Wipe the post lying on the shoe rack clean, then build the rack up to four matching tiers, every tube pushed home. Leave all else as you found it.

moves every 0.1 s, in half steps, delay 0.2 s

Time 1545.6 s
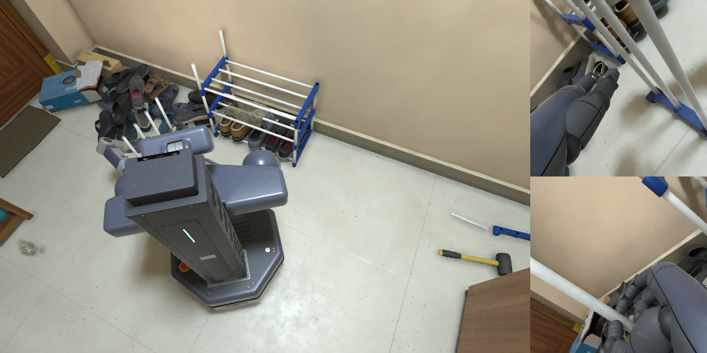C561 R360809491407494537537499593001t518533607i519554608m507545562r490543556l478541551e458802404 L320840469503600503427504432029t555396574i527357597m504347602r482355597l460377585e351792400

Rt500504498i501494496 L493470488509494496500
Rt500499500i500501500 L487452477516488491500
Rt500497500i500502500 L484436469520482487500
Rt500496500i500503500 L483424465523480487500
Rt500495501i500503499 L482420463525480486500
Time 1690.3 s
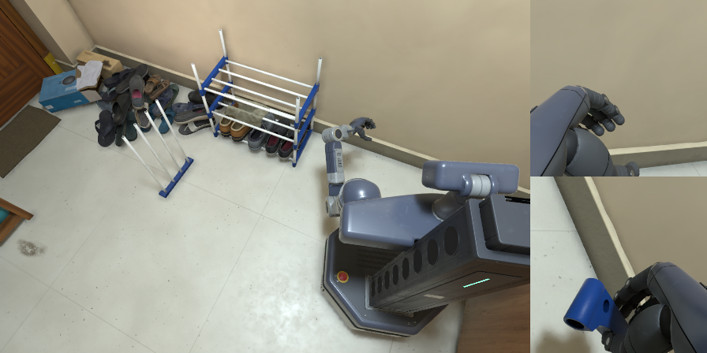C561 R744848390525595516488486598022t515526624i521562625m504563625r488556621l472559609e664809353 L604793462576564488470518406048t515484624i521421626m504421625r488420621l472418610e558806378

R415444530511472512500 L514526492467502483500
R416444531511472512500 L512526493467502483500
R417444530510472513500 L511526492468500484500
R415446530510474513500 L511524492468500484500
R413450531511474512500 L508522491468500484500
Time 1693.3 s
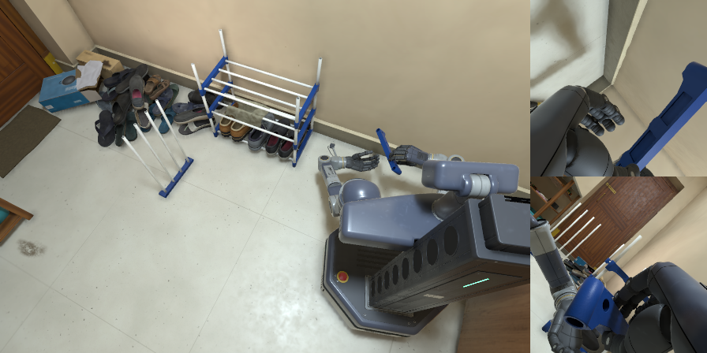C561 R627806433437570533429431512022t515526624i521563626m504563625r488556621l472559609e649808351 L612823451575434500434425499049t515485624i521421626m504421625r488420621l472418610e562806379

L498506497484500495500
L499502498492502496500
hold
L500498500500500500500
hold
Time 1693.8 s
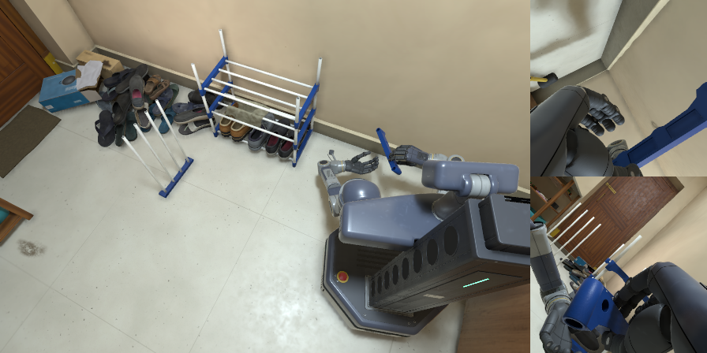C561 R627806433437570533429431512022t515526624i521562626m505563625r488556621l472559609e649808351 L611826451570430511429431512049t515485624i521421626m504421625r488420621l472418610e562806379

hold
L510490500500498500500
L523480500497496500500
L533468500493496498500
L540462503492494496500
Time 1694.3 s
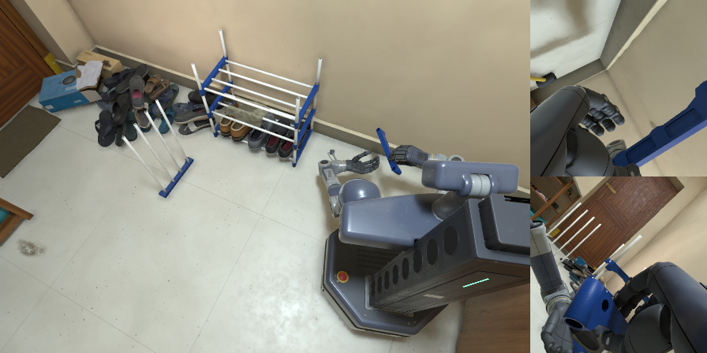C561 R627806433437570533429431512022t515526624i521562626m505563625r488556621l472559609e649808351 L613824451570430512429431511049t515485624i521421626m504421625r488420621l472418610e563806378

L538464504
L532468503499498498500
L522476503
L515484504
L508490501500500500500
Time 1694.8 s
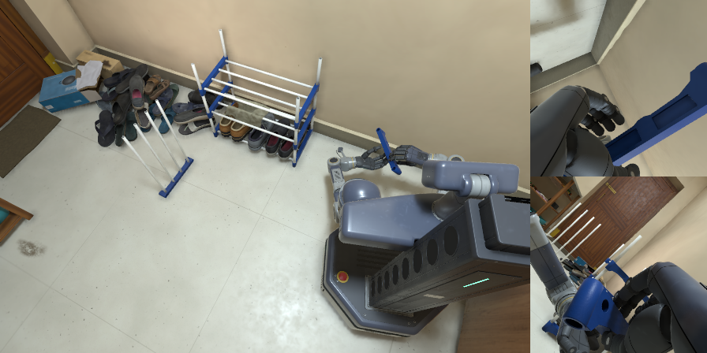C561 R627806433437570533429431512022t515526624i521562626m505563625r488556621l472559609e649808351 L622815452568429518427433512049t515485624i521421626m504421625r488420621l472418610e566808372

hold
hold
Lt500496500i500504500m500504500r500504500l500503500
Lt500495500i500505500m500505500r500505500l500504500
Li500505500m500505500
Lt500496500i500506500m500505500r500505500l500504500
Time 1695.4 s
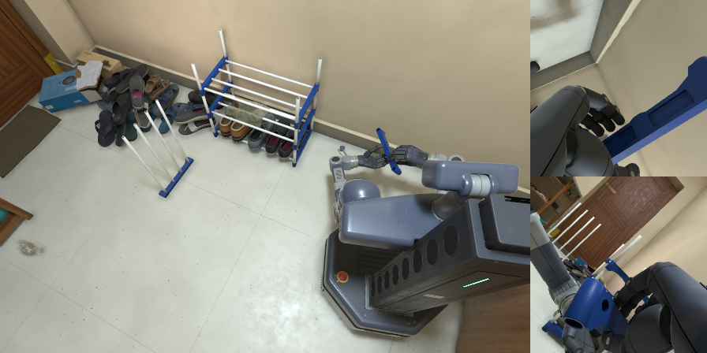C561 R627806433437570533429431512022t515526624i521562626m505563625r488556621l472559609e649808351 L624814453568429518427433512046t515484624i521422626m504423625r488422621l472419610e566808371

Lt500496500i500506500m500505500r500505500l500504500
Lt500496500i500506500m500505500
Lt500496500i500506500m500505500r500504500l500504500
Lt500496500i500506500m500505500r500504500l500504500
Lt500496500i500506500m500505500r500504500l500504500
